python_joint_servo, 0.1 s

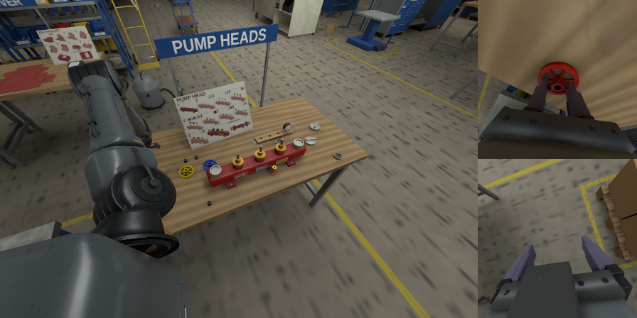R joints -29 18 -14 131 6 -71 17, 349 -219 848, 48 0 -88, 0 -100 0, 94. L joints 44 112 -134 86 -20 25 -76, -153 675 848, -23 -18 -96, 61 -79 0, 38. Torso joints 468. Base. Head 75 52. Camera 180 73 1595, 16 60 -78, 96 -26 0
right.servo_j([-0.504, 0.315, -0.240, 2.280, 0.109, -1.246, 0.289])
right.gripper.move(0.094)
left.servo_j([0.773, 1.960, -2.342, 1.494, -0.349, 0.441, -1.320])
left.gripper.move(0.038)
torso.move(0.468)
base.move(0.000, 0.000, 0.000)
head.move(1.305, 0.900)

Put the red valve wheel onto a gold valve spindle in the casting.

left.servo_j([0.774, 1.960, -2.343, 1.494, -0.348, 0.442, -1.320])
left.gripper.move(0.014)
head.move(1.304, 0.901)
